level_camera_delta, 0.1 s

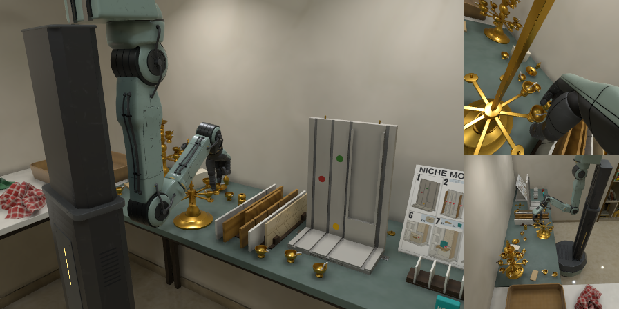R -77 525 1361, 0 100 0, 27 0 96, 32, tips 19 21 149, 20 91 150, 8 53 89, -14 48 79. Base. Camera 1484, -1 29 96, 100 3 0

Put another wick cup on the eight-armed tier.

R511472499500500500502t501499500i500501500m500500501r500500500
